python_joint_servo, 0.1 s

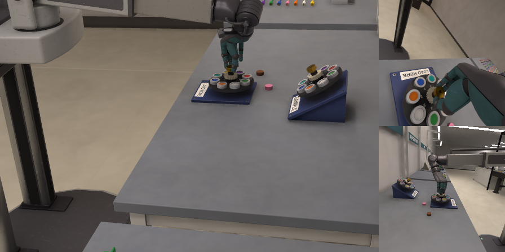R joints 5 84 221 29 -107 -126, 668 18 94, -1 0 -100, -55 83 0, 23, tips 15 26 122, 21 65 123, 4 63 124, -12 61 119, -28 61 108. Torso joints 708. Base. Camera 969 -1817 831, -21 87 -45, 98 20 -7
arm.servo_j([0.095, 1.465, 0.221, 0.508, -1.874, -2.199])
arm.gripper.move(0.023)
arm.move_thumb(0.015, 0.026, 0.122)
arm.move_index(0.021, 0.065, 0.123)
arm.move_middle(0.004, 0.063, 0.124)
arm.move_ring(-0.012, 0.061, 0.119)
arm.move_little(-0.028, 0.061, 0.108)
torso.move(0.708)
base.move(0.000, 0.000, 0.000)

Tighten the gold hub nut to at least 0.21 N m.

arm.servo_j([0.097, 1.465, 0.221, 0.510, -1.870, -2.192])
arm.gripper.move(0.007)
arm.move_thumb(0.016, 0.035, 0.120)
arm.move_index(0.021, 0.059, 0.122)
arm.move_middle(0.004, 0.059, 0.122)
arm.move_ring(-0.012, 0.058, 0.119)
arm.move_little(-0.028, 0.060, 0.108)
